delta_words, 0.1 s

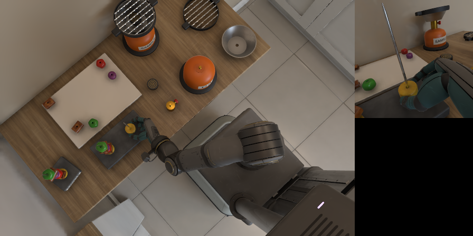R -151 1032 133, -82 57 6, 7 0 100, 18, tips 12 18 104, 12 59 105, 6 38 53. Base. Camera 1084, 0 99 16, 100 0 0

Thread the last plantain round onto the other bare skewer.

R down 17 tipaway 0 close 15t501511498i502489498m500500500 B500500500
